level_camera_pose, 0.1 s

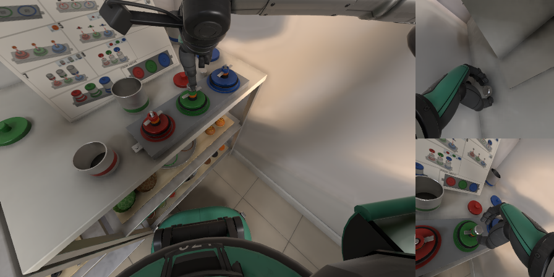R -34 234 313, -1 100 7, -16 -7 98, 35, tips 15 22 125, 24 72 125, 7 72 125, -10 40 66, -21 39 60. L -557 335 430, -16 98 15, -61 2 -79, 38, tips 15 -20 124, 23 -73 125, 6 -73 125, -10 -40 66, -22 -39 60. Base. Camera 351, 3 87 49, 100 -4 0
R492559328499600507484493598035t500500500i500500500m500500500r500500500l500500500 L361584357484598515439502421038t500500500i500500500m500500500r500500500l500500500 B500500500

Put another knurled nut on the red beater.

R492555330498600507478493597036t500499500m500501500 L361584357484598514440501420019t500488500i501511500m500511500r501500500l500501500
